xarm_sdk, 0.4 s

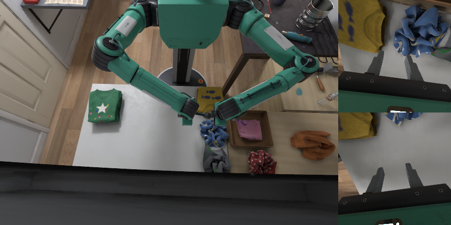R 561 -8 144, -18 5 -98, 98 -1 -18, 47. L 561 139 145, -18 -4 -98, 98 -1 -18, 46. Base. Camera 865 -86 970, -37 -2 -93, -2 100 -1
right.set_servo_cartesian([560.9, -8.0, 144.3, -169.6, -2.8, 88.8])
right.set_gripper_position(365)
left.set_servo_cartesian([560.5, 139.0, 145.0, -169.5, 2.3, 89.8])
left.set_gripper_position(359)
base.move(0.0, 0.0, 0.0)

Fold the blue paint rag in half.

right.set_servo_cartesian([550.0, 74.4, 123.4, -178.0, -2.9, 89.2])
right.set_gripper_position(388)
left.set_servo_cartesian([554.3, 220.0, 124.2, -177.9, 1.9, 89.4])
left.set_gripper_position(390)
base.move(-0.1, 0.1, 0.0)
